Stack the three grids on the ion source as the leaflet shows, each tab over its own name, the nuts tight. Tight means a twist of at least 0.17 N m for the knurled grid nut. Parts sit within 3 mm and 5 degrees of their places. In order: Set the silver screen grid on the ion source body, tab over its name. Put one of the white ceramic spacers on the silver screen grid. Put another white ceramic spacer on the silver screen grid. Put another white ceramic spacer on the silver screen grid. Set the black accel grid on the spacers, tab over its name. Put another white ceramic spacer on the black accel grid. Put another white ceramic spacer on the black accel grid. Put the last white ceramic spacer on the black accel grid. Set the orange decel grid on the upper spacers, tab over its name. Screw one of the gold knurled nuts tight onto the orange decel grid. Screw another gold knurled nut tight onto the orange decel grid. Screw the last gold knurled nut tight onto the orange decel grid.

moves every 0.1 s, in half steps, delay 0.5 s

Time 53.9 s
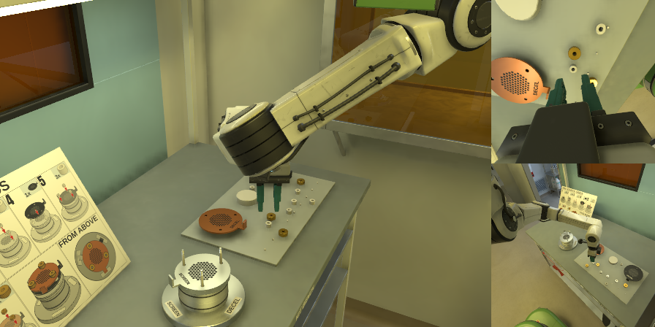C527 R515659498500600499600500500029e506575419

R500506500
R500518500
R500530500
R500538500
R498536499502500501500
R500528500
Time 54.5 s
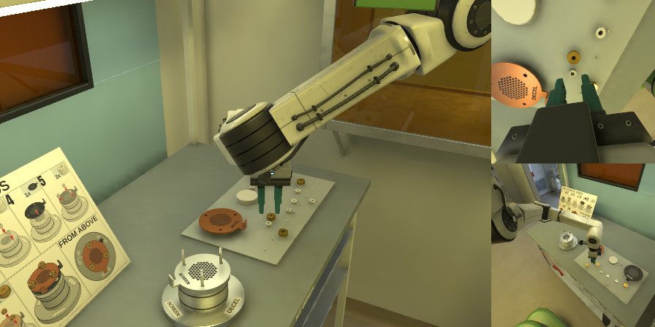C527 R515660498500600500600500500029e506576420

R501518498
R500508500
hold
hold
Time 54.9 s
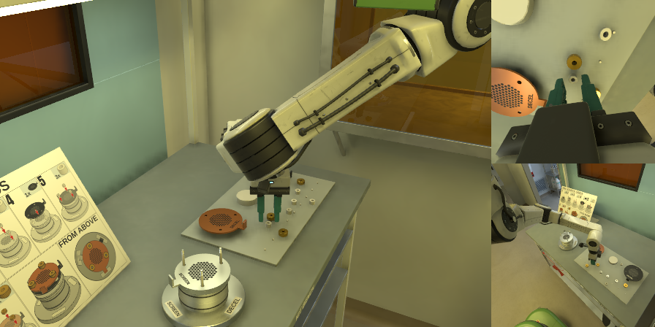C527 R515667498500600500600500500029e508579421

R500498500500500500481
hold
hold
hold
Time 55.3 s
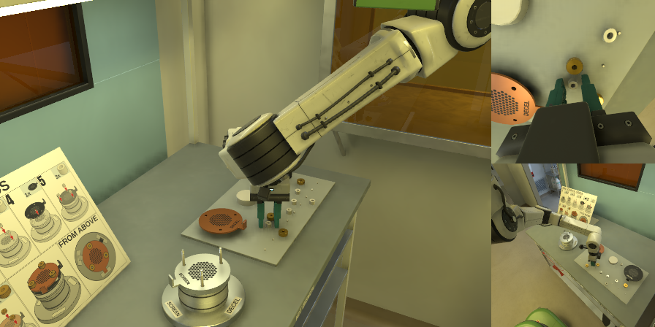C527 R515670498500600500600500500029e508580421

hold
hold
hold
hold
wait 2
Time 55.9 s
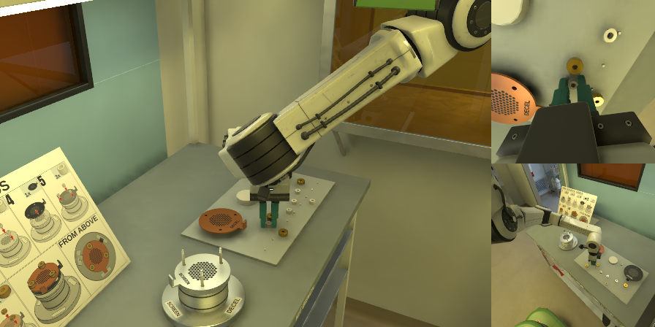C527 R515670498500600500600500500015e508580421

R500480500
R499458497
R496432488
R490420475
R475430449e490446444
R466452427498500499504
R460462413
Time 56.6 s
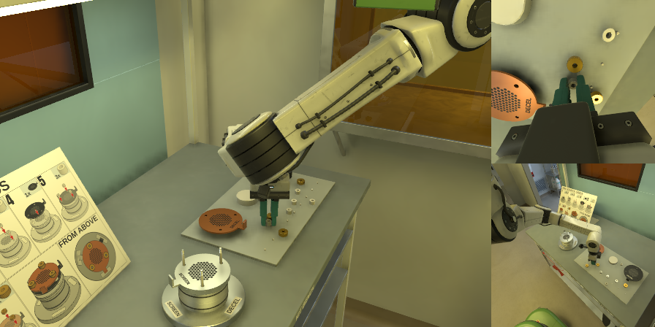C527 R515665498500600501600500500015e507579420

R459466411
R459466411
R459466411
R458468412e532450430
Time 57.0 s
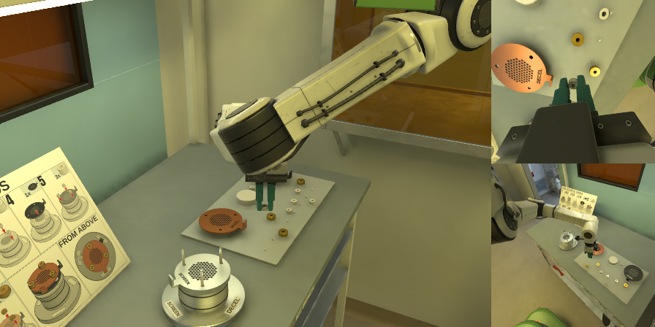C527 R510651487500600500600500500015e506568408

R458472412e535450432
R458476410e541460438
R459480408e543462442
R457486407
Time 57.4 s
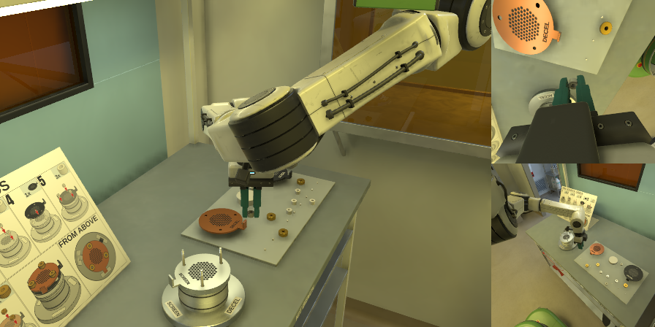C527 R501644468500600500600500500015e512558390

R456492408
R456498408
R458502412
R470514431e522498483
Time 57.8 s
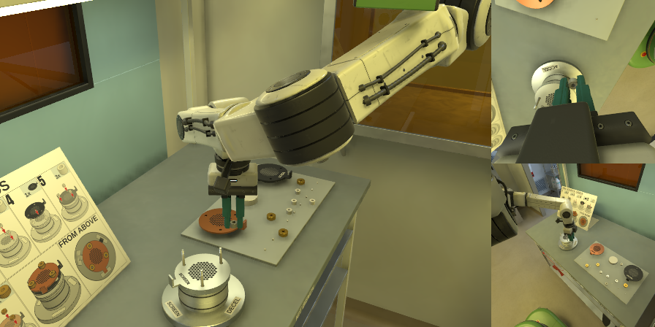C527 R492638448500600500600500500015e521549377

R480524457
R491518480
hold
hold
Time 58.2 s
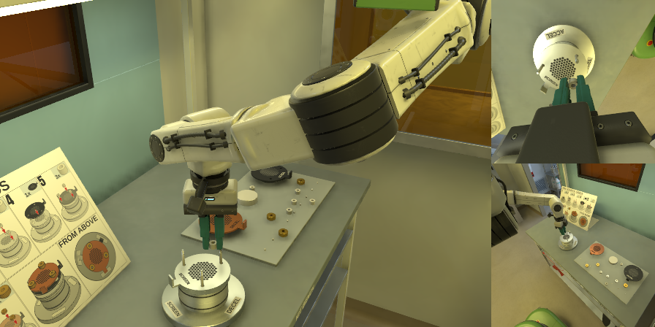C527 R483638428500600500600500500015e530546369

hold
R500506500
R498512499
R500518500
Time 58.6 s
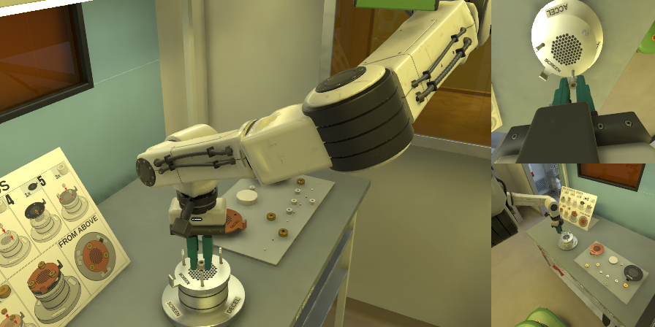C527 R481641422500600500600500500015e531547368

R500522500
R500530500
R500538500
R502532501
R502522501
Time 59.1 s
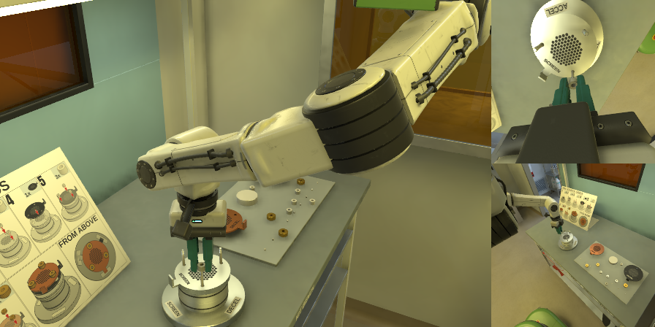C527 R480643422500600500600500500015e531548368

R500510500
hold
hold
R500500500500500500510
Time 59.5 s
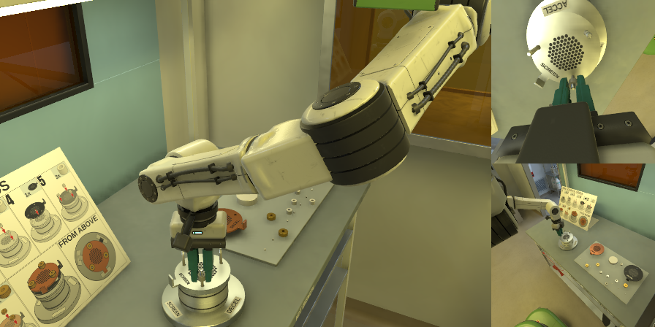C527 R481650422500600500600500500015e531553370

hold
hold
hold
hold
hold
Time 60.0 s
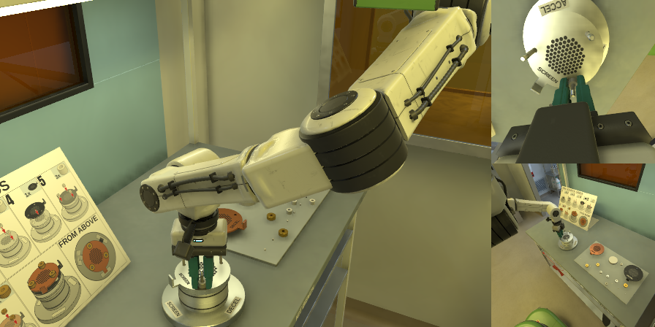C527 R481652422500600500600500500015e531554370

R500486500
R500464500e500474493
R503444514500500500503e494464494
R509436541e486464500
R515448571e468474518
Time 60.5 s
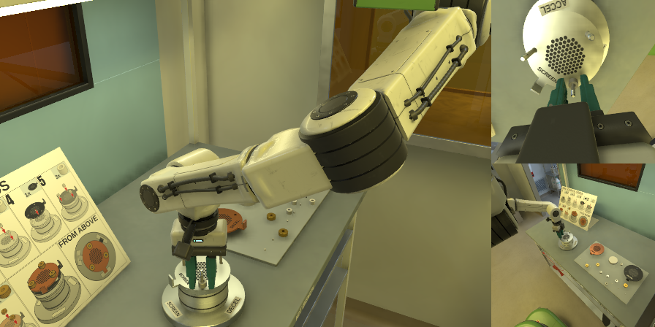C527 R481652422500600500600500500025e531554370

R520474593e454494535
R523496606e449516548
R524504612e444524559
R522506611e443526568
